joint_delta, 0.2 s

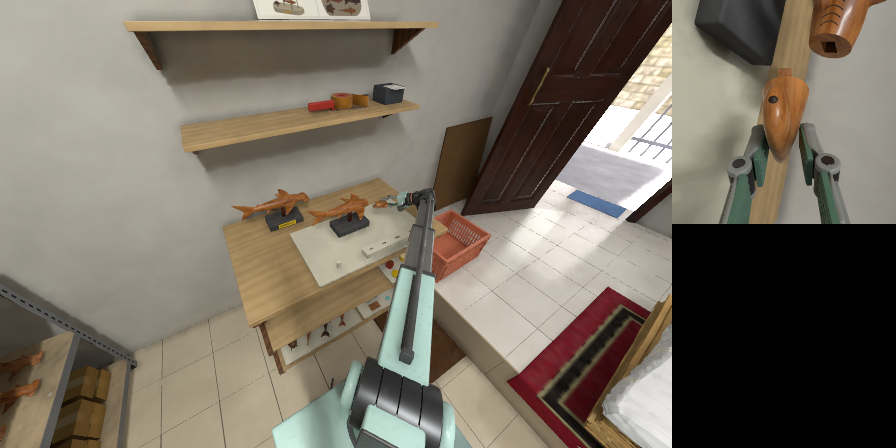R joints 52 82 221 221 64 -81 -5, 777 -589 140, 76 48 -45, 38 24 89, 26. Torso joints 680. Base. Camera 28 130 877, 65 -36 -67, -48 -88 0

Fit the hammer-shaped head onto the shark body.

R496481520520594426466474 B500500500
